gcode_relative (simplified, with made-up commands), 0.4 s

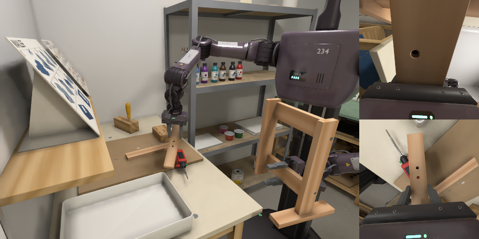R 492 -379 161, -10 -12 -99, 65 -76 3, 43. L 368 28 115, 90 -43 2, -2 0 100, 59. Base. Camera 1006 320 574, -57 -74 -36, -79 61 -1

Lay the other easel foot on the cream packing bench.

T1 G91 G1 X-3.8 Y59.2 Z-0.2 A7.7 B4.6 C25.1 S33.4
T2 G91 G1 X0.1 Y0.3 Z-0.2 A0.0 B0.0 C0.0 S49.3
